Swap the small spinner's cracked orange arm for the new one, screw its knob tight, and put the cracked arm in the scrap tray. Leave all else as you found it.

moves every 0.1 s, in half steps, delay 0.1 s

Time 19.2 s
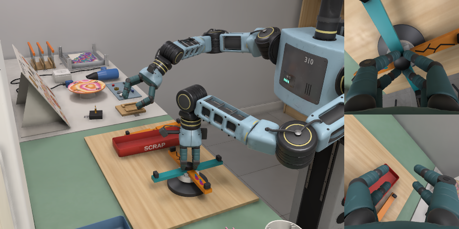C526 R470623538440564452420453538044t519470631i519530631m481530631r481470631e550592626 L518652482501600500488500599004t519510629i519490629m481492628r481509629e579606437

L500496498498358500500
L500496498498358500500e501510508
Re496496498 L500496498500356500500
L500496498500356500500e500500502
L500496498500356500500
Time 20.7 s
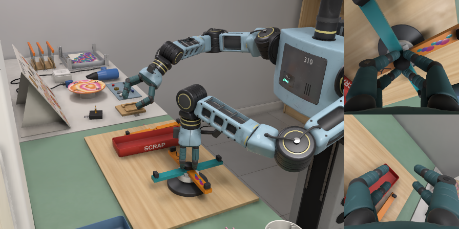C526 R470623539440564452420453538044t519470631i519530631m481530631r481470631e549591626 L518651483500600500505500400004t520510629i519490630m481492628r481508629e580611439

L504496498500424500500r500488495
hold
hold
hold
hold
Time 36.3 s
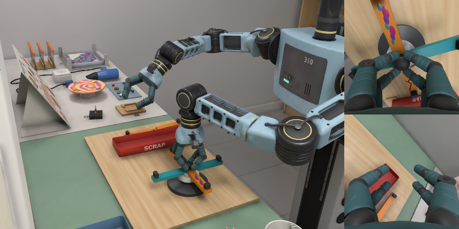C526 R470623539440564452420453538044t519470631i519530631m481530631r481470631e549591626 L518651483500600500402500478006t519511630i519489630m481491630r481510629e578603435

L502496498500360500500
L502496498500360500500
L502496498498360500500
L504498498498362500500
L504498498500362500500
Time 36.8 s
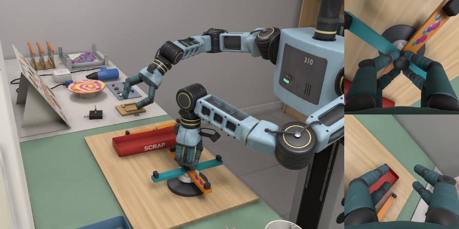C526 R470623539440564452420453538044t519470631i519530631m481530631r481470631e549591626 L518651482500600500466500406006t519511630i519489630m481491630r481509629e579607437

L504496498500362500500
L502496498500386500500
L502496498500428500500
L502496498500466500500
Lt499492496i501512494m501512494r501492496
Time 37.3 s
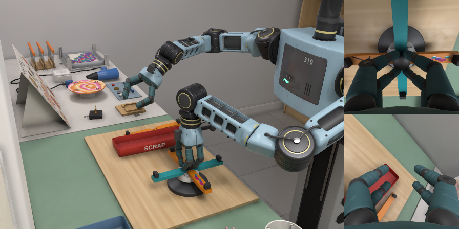C526 R470623539440564452420453538044t519470631i519530631m481530631r481470631e549591626 L518651482500600500542500409006t519511630i519489630m481491630r481509629e580611439

Lt499490496i501514493m501514493r501490495
Li501515493m501515493r501489495
Lt500492497i500511495m500511495r500491496
L502498498500506500500t500497499i500504499m500504499r500497499
L504498498500510500500t500501500i500499500m500499500r500501500
L504498498500516500500t500503500i500497500m500496500r500503500
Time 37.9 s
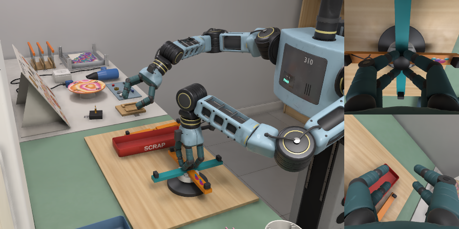C526 R470623539440564452420453538044t519470631i519530631m481530631r481470631e549591626 L518651482500600500544500410007t519511630i519488630m481491630r481510629e580611440

L504498498500526500500t500505500i500495500m500495500r500505500e500502504
L502498500500558500500t499508500i500493500m500491500r500508500
L502498500500594500500t499508500i500492500m500490500r500509501
L502498500500620500500t499505501i500495501m500491501r500506502
L502498498502630500500i500498501m500497501
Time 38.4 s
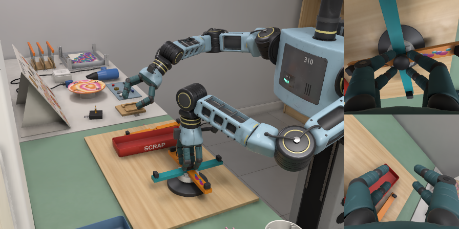C526 R470623538440564452420453538044t519470631i519530631m481530631r481470631e549591626 L518651482500600500516500401022t519519630i519481630m481482630r481518630e580610439

L504498498502634500500i500501501r500501501
L504498498502636500500i500501500
L504498498502636502500m500501500
L502498498500636502500
L502500498500636502500
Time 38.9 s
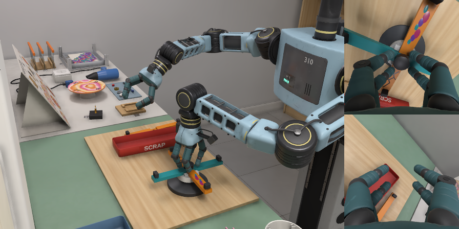C526 R470623538440564452420453538044t519470631i519530631m481530631r481470631e549591626 L518650482500600500429500430026t518521631i519479631m481479631r481521631e579605436

L502500498500636500500
L502498498500636500500
L502498498502636500500
L502498498502636500500
L502498500502636500500
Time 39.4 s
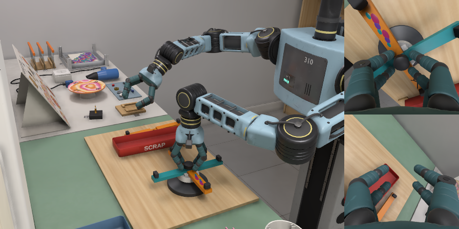C526 R470623539440564452420453538044t519470631i519530631m481530631r481470631e549591626 L518651482500600500402500520026t518521631i519479631m481479631r481521631e578601435

L502498500500636500500e498490500
L502498498500636502500
L504500498502636500500
L504500498502636500500
L502498498502634500500
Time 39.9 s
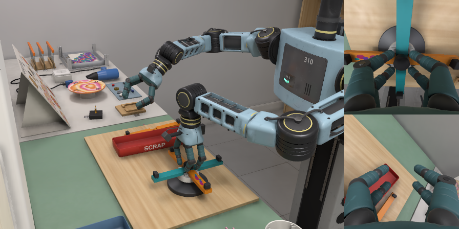C526 R470623539440564452420453538044t519470631i519530631m481530631r481470631e549591626 L518651482500600500461500592026t518521631i519479631m481479631r481521631e577598434

L502498498500634502500
L502498498502636502500
L502498498500636500500
L502498498500636500500
L502500500500636500500
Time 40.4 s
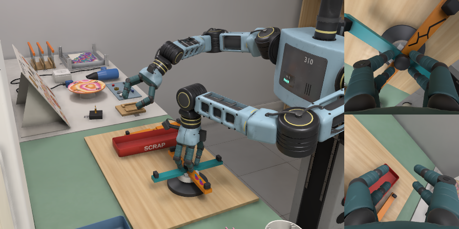C526 R470623539440564452420453538044t519470631i519530631m481530631r481470631e549591626 L518650482500600500554500584026t518521631i519479631m481479631r481521631e577595433

L502498500502636500500
L502498498502636500500
L504498498502636500500
L502500498500628500500
L502500500500592500500
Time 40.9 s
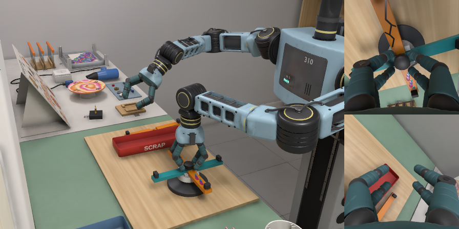C526 R470623539440564452420453538044t519470631i519530631m481530631r481470631e549591626 L518651482500600500600500502026t518521631i519479631m481479631r481521631e576592432

L502498500500550500500
hold
L504498498
hold
hold
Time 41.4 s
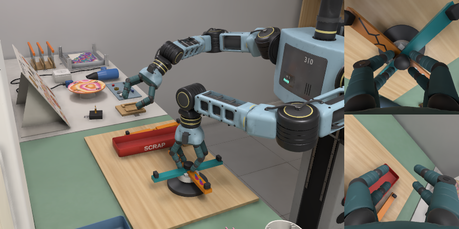C526 R470623539440564452420453538044t519470631i519530631m481530631r481470631e549591626 L518650482500600500593500462026t518521631i519479631m481479631r481521631e576592433

L502500498t500494500i500505500m500505500r500494500
hold
L502500498m500505500
Lt500495500i500505500m500505500r500495500
Lt500499500i500501500m500501500r500498500
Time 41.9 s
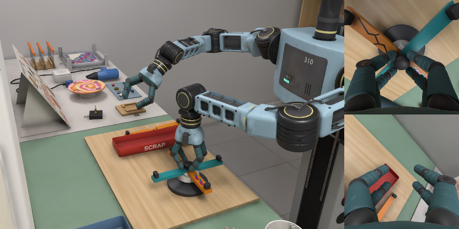C526 R470623539440564452420453538044t519470631i519530631m481530631r481470631e549591626 L518651482500600500593500463016t518516631i519484631m481484631r481516631e576592433

Lt500496498i500505498m500506498r500494498
Lt500493496i500510495m500511495r500489495
Lt500494498i500508497m500508497r500492497
L502498498500478500500t500495498
L502498498500436500500t500494498i500509497m500505498r500494498
L502498498500396500500t500492497i500511496m500507497r500492497e502514502
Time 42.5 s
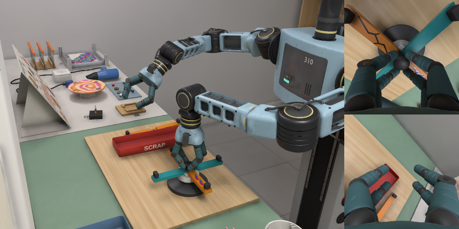C526 R470623538440564452420453538044t519470631i519530631m481530631r481470631e549591626 L518651482500600500595500468010t518513630i519487630m481489630r481510630e576592432

L502498498500372500500
L502498498500364500500t500492497i500512495m500509496r500491496
L502498498500360500500t500491496i500513494m500512494r500488494
L502498498498360500500t500490496i500515493m500513494r500486493
L502498498498360500500t500489496i500516493m500514494r500485493
